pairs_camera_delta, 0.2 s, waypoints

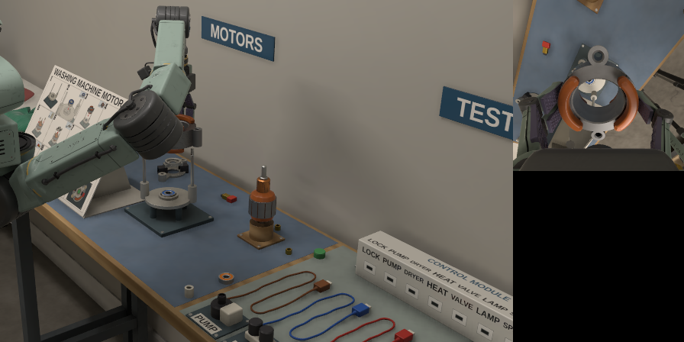R -187 -91 1646, -4 92 38, -36 34 -87, 99. Base. Camera 791, 4 -92 -38

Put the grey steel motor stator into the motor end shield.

position x=-15 y=-18 z=+28 rotation rx=+0.5 ry=-11.5 rz=-4.8 grip=-10 | base forward=+0 left=+0 turn_left=+0.0
